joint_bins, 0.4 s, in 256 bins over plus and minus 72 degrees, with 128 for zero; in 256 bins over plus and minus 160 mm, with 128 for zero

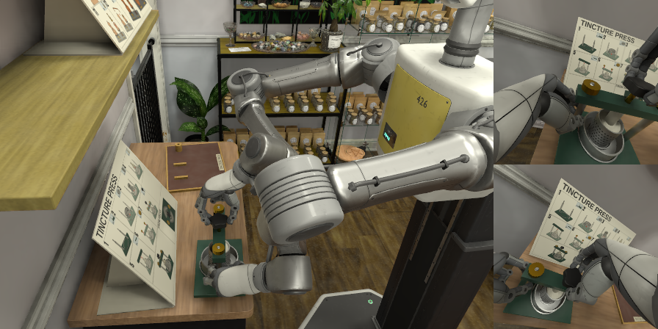R joints 67 34 -83 123 35 -102 118, 561 -29 946, 0 1 -100, 95 -30 0, 39, tips 14 22 134, 27 77 136, 7 77 135, -11 46 60. L joints 89 31 -133 116 164 64 22, 567 52 844, 20 -74 -64, -97 -26 0, 8, tips 16 -37 134, 27 -60 136, 7 -62 135, -11 -46 60. Torso joints 774. Base. Camera 611 691 1600, -14 -82 -56, -99 15 2

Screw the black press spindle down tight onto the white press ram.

128 129 127 129 127 131 125 106 128 125 128 128 131 128 128 131 128 128 128 128 128 128 128 128 128 128 128 0 128 128 128 128 128 128 128 128 128 128 128 128 128 128 128 128
